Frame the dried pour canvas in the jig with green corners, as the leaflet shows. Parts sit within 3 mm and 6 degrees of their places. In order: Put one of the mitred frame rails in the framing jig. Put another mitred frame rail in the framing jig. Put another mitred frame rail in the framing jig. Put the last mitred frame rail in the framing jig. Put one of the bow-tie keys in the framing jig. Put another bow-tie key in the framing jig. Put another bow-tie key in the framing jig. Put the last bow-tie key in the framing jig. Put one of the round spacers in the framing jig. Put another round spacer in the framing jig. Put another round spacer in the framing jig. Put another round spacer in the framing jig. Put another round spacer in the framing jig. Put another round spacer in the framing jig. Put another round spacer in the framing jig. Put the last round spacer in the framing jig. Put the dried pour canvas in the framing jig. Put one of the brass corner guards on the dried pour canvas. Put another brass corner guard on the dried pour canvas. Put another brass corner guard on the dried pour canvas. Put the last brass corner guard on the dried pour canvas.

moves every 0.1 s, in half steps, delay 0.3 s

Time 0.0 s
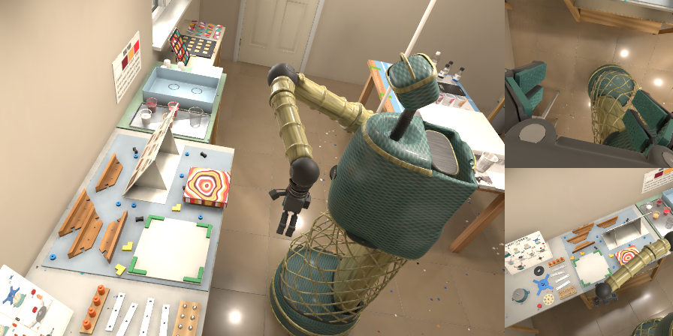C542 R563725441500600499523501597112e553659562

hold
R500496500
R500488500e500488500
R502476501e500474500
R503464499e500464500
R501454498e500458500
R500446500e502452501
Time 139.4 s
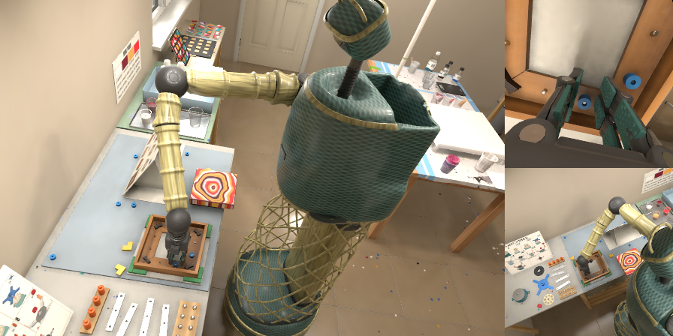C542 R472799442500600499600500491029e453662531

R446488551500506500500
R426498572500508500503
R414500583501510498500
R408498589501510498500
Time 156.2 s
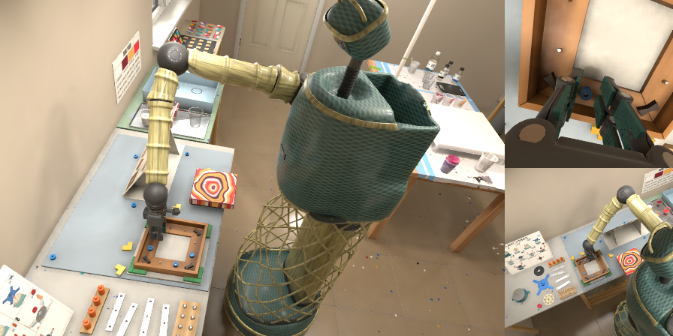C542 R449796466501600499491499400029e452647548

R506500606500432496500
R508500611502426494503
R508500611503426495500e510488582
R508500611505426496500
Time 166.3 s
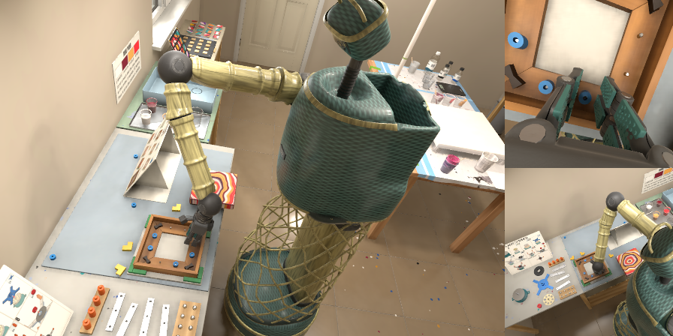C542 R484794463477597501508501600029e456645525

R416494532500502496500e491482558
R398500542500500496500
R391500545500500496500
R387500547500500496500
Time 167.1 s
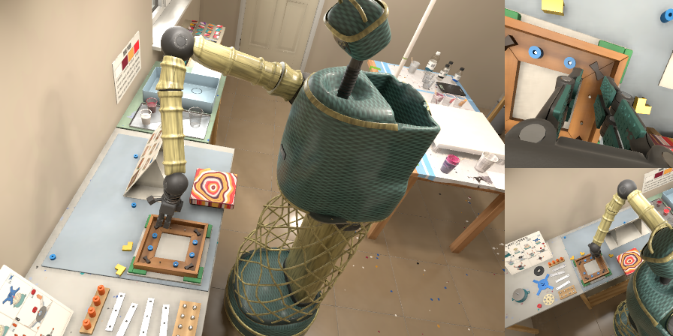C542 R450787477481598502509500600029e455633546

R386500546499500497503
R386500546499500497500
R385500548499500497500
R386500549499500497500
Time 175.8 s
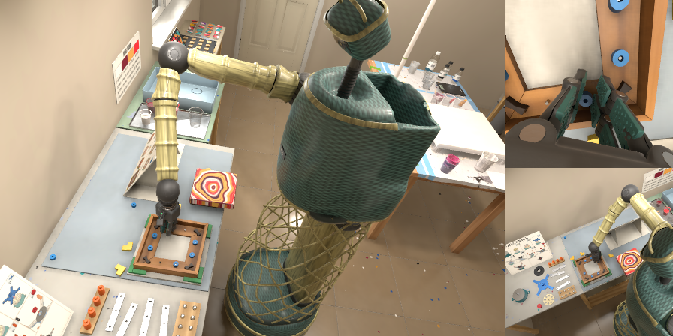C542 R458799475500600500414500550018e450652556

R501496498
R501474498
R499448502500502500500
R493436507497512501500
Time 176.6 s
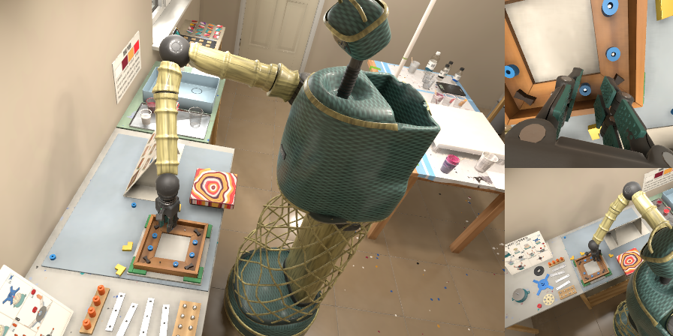C542 R457790475499600499416500554029e451646560

R444500543493578512500
R447500542497578512500e502502534
R445500541499578513500
R444500543499578513500
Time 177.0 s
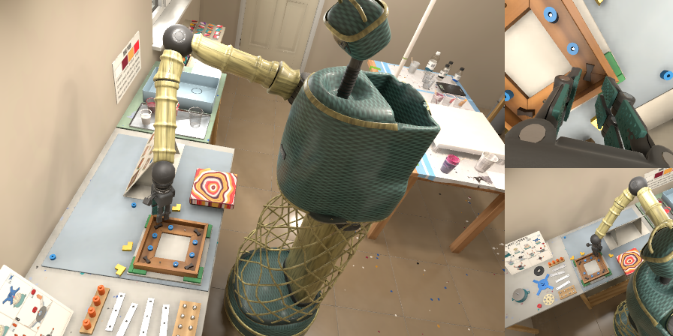C542 R447785483493600496449500586032e453641569

R444500543500578514500
R446500544503576514500
R446498544506578513503e498512503
R445498541507578511500
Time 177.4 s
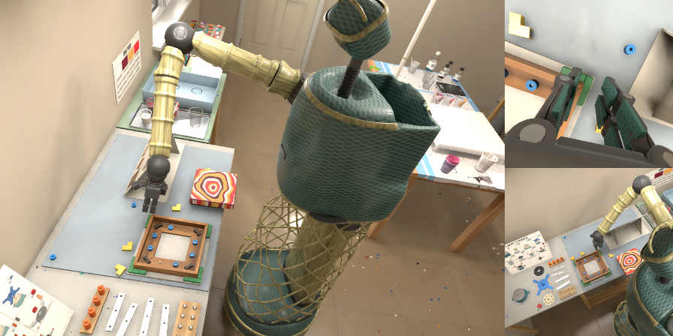C542 R435785492482598501506500600032e453642576

R445502541508576510500
R451516540509570508500
R459534535510562506500
R474546522507540504500
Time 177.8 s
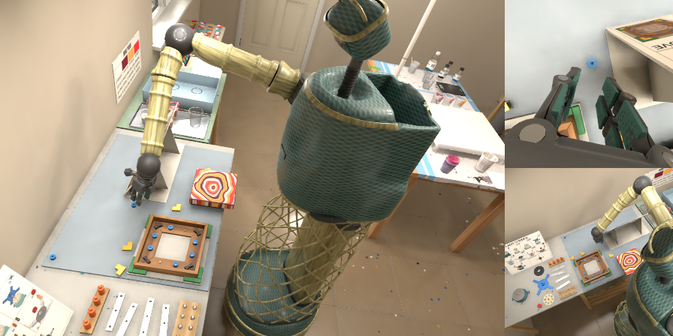C542 R423785502478596516561500579035e453644577

R487548509503518502500
R496528502502506501500
R502508501
hold
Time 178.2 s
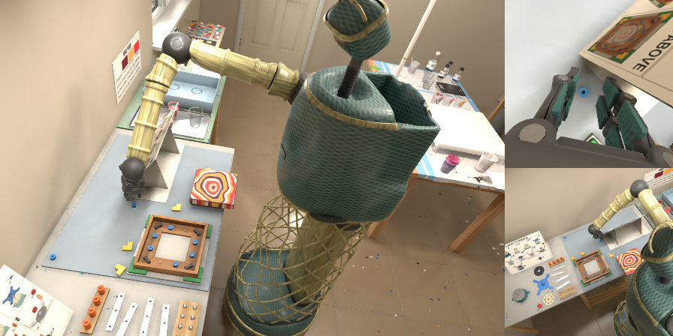C542 R414790510484594530588500547035e451651572

hold
R499514497
R502530497
R502534497502498501500
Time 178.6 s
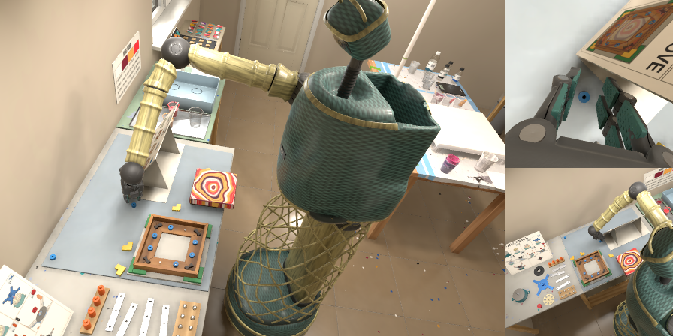C542 R414795510485594532591500542035e451654571

R501528498
R503516499
hold
R500500500
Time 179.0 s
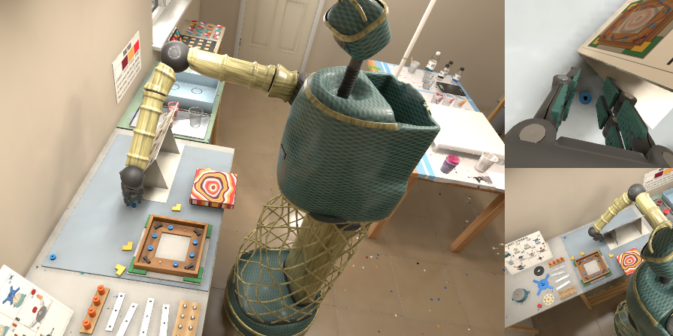C542 R414800510485594532590500543035e450658569

R500500500500500500465
hold
hold
hold
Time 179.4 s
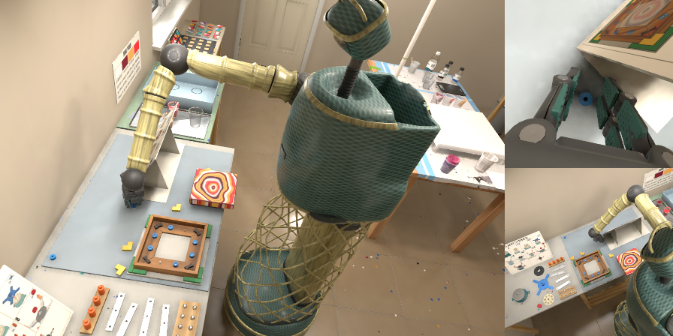C542 R414803510485593532590500543035e450659568

hold
hold
R500474500
R501446498
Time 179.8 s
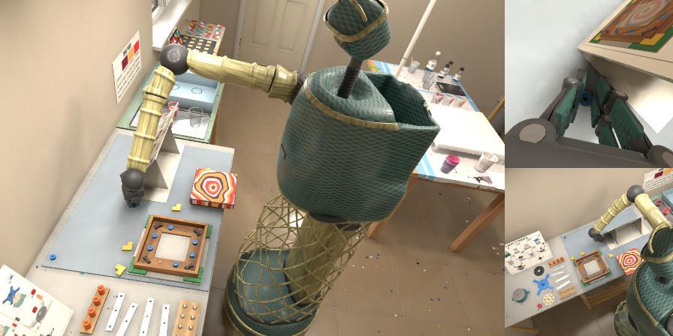C542 R414803510485593532590500543018e450659568

R506432490500502500500
R517436477500506500500
R531458451500512500500
R545482425500516500500
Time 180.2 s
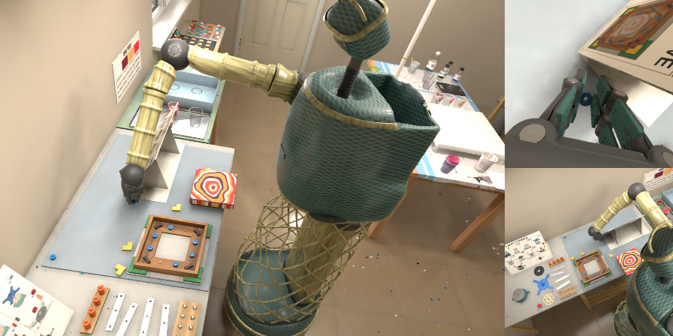C542 R414795510484593532590500543018e450655570

R557496406501520498500
R565498394500522500500
R569498392500524500500
R569500392498524499500
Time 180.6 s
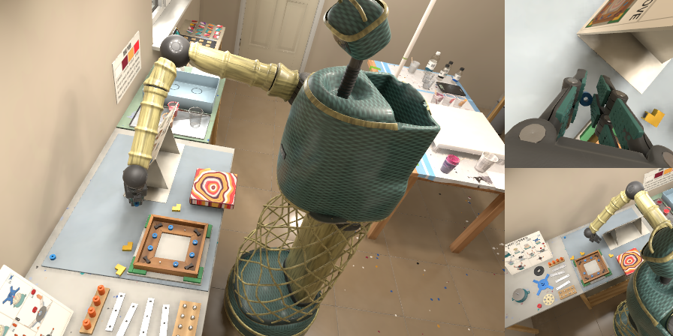C542 R422788497488594533594501534018e451649564

R569500392497524501500
R567500391499524502500
R569500392500522500500
R567500394498522499500
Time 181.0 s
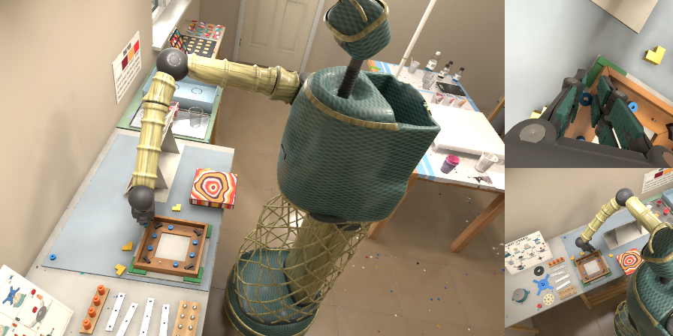C542 R435787476493594534598500518018e451653546

R558502409499520502500
R547508426499516502500
R530522453498510499500
R514532478498506499500
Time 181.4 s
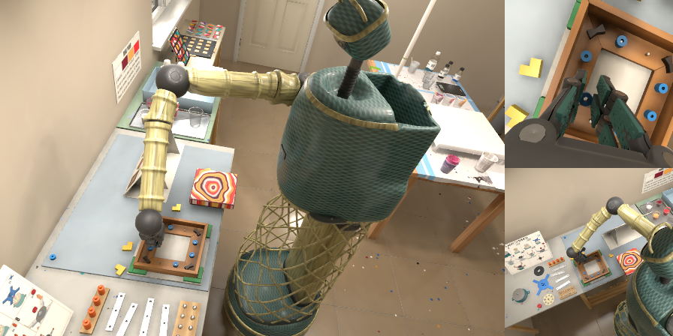C542 R451787449500594535600501499018e454658526

R503522495
R500508500
hold
hold
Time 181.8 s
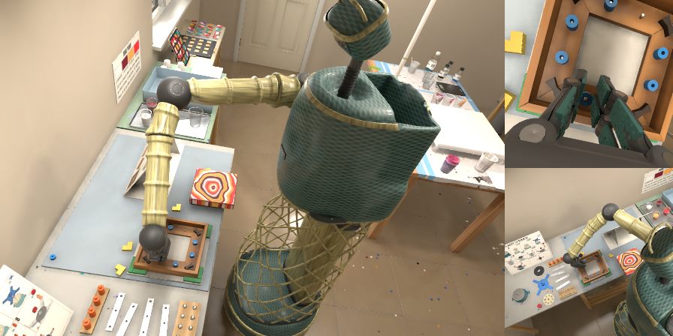C542 R457793440502594534600501491018e457664517

R498506499
R499514497503500499500
R499514497
R500510500
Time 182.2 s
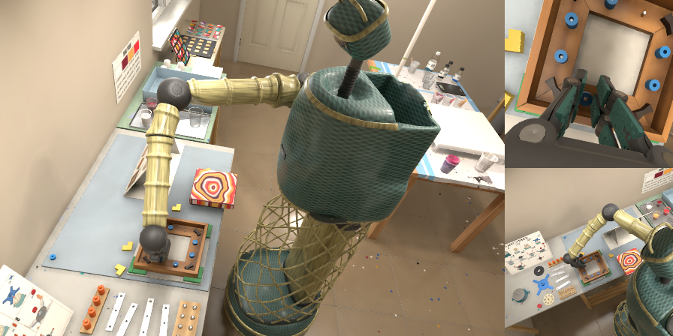C542 R457793440502594534600501492018e457665516

R502510501
R502510501
hold
hold
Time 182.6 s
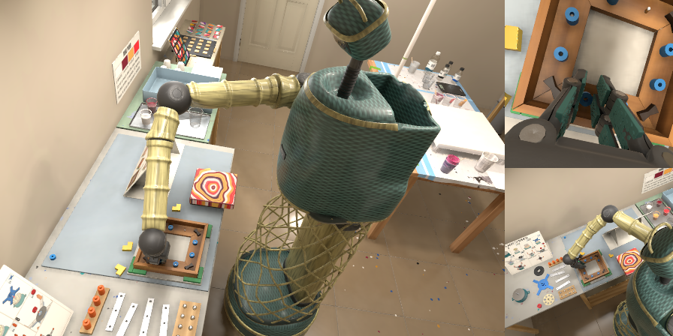C542 R457796440502594535600501492018e457667515

hold
hold
R499504502
R500506500500500500511
R500504500
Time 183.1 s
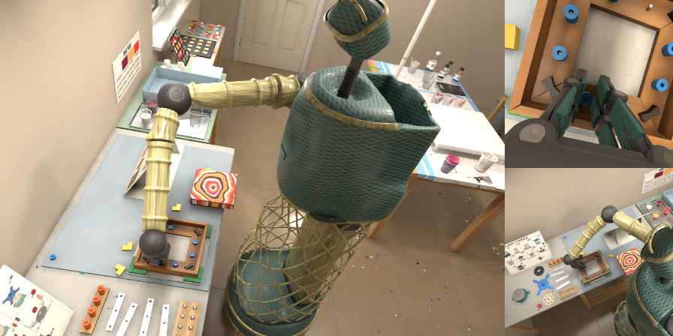C542 R457797440502594535600501492018e457668515

hold
R500500500
R500496500
R500478500
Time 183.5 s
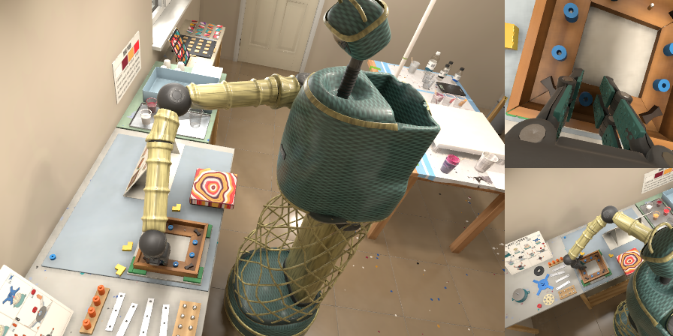C542 R457798440502594535600501492029e457669514

R497460501498498499500
R485462502497492498500
R465476504494484498503
R435486506488472500500
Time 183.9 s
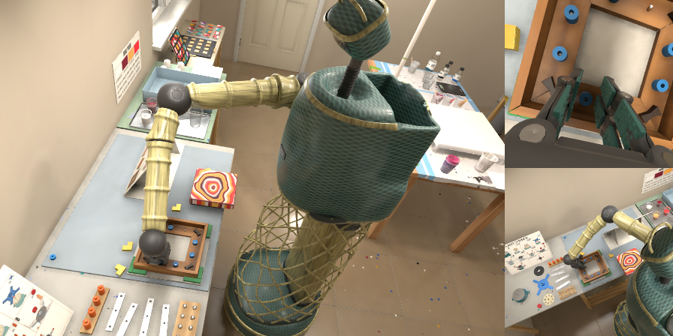C542 R457796440502594535600501492029e457667515

R408490508484462499500
R392490510481454497500
R384490512480450494500
R381490512480450494500
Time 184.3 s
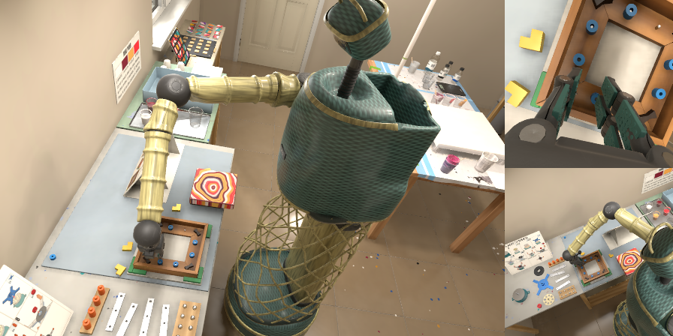C542 R448790441499595530600500505032e455663521

R382490511479448492504
R385490510480450490500
R395490509483454489500
R417492507488464493500
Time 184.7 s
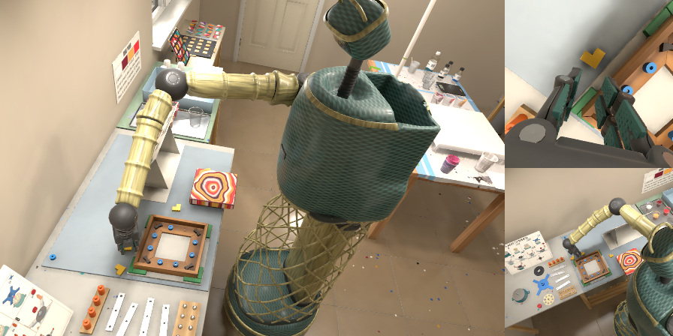C542 R424787443494599515592499540032e452665534

R446496503492476495500
R476498501494488498500
R493498500
hold
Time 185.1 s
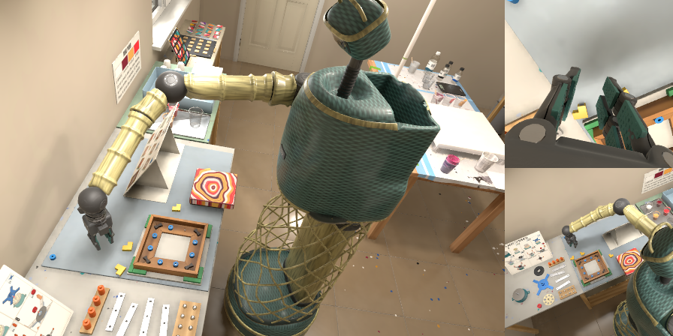C542 R401785446499600502573499568036e451674541

R500500500
hold
hold
R501498503
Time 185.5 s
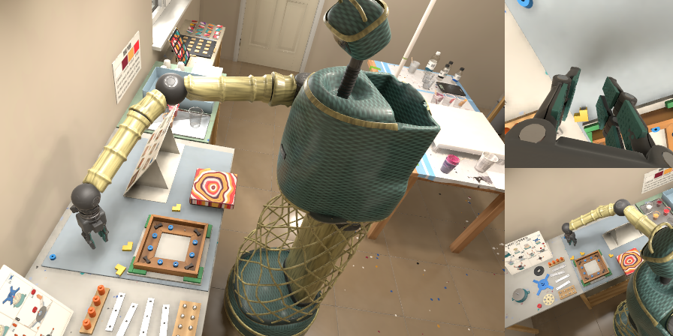C542 R398785446500600499569500572036e450676542

R500498504 B500500502
R498500506 B500500505
R498500506500502500500 B500500508
R496500510 B500500510
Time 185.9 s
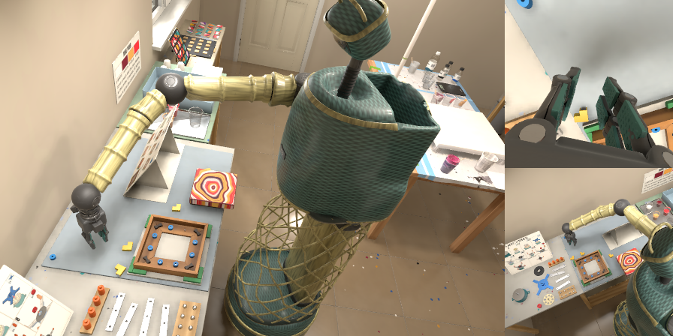C542 R398785446500600499570500572036e450675542

R495498518500502500500 B500500512
R493500526500504500500 B500500514
R491500532500506500500 B500500516
R488500537501506498500 B500500517
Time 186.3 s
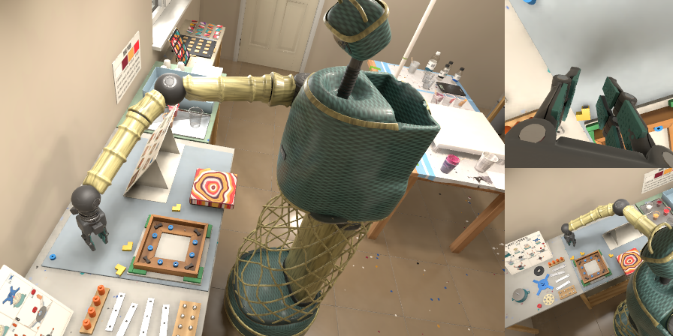C542 R398785444500600499569501572036e449675541

R488498542501506498500 B500500519
R487500546500506500500 B500500520
R484500551502506501500 B500500521
R482500555500508500500 B500500522
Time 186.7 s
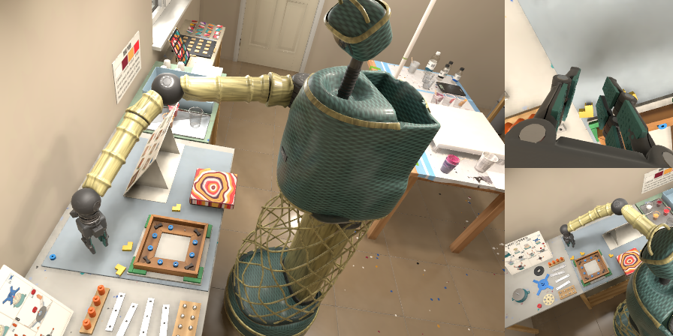C542 R399785441500600499568500573036e447674539

R484500556500508500500 B500500523
R481500559500508500500 B500500523
R480498561500508500500 B500500523
R478498564500508500500 B500500523
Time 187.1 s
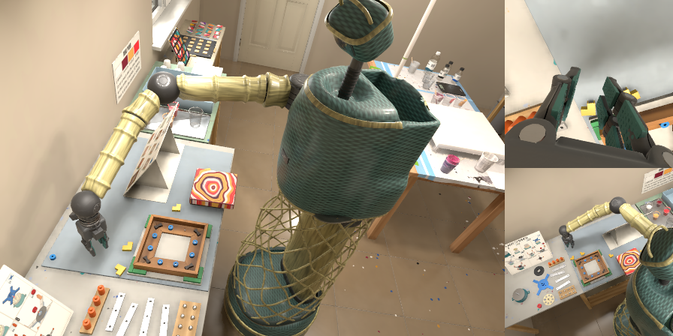C542 R400785439500600500567500574036e444673538

R479498563500508500500 B500500523
R480500561501510498500 B500500522
R480500561501510498500 B500500521
R480500561500508500500 B500500519
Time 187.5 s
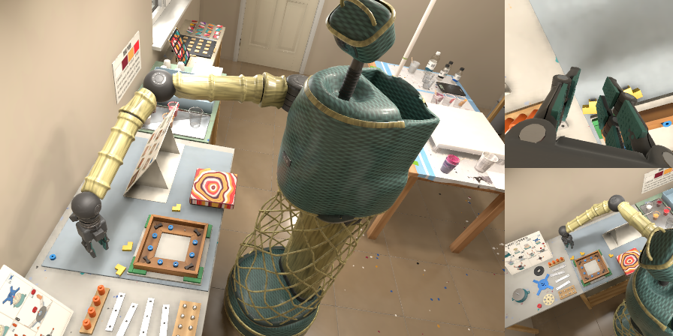C542 R401785437500600499567501575036e440671537

R481500559500508500500 B500500518
R483500553500508500500 B500500517
R483500549500506500500 B500500515
R486498545500506500500 B500500513
